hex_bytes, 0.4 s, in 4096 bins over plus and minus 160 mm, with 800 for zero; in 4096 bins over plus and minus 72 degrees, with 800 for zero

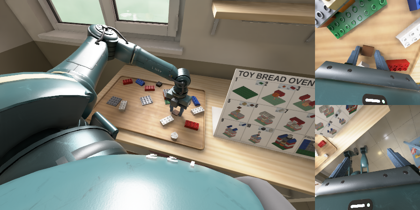R 438 167 33, 0 100 0, 77 0 -64, 110. L 99 477 387, 0 100 -1, 80 -1 -60, 44. Base. Head 40 48. Camera 496, 0 74 67, 100 0 0

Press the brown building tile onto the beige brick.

800800800800800800000800800800800800800CBC800800800800800
